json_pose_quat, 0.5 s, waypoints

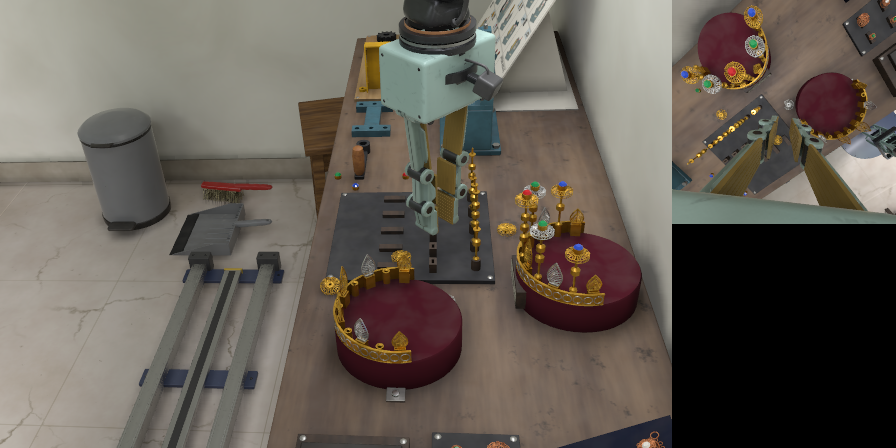R 655 392 143, -1 0 -100, -71 -70 1, 25. Camera 657 -476 730, -13 81 -57, 99 11 -8
{"arm": {"position": [0.655, 0.392, 0.143], "rotation": [0.003, 0.922, -0.388, -0.002], "gripper": 0.025}}

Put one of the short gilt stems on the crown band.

{"arm": {"position": [0.702, 0.428, 0.133], "rotation": [-0.001, 0.731, -0.682, 0.002]}}
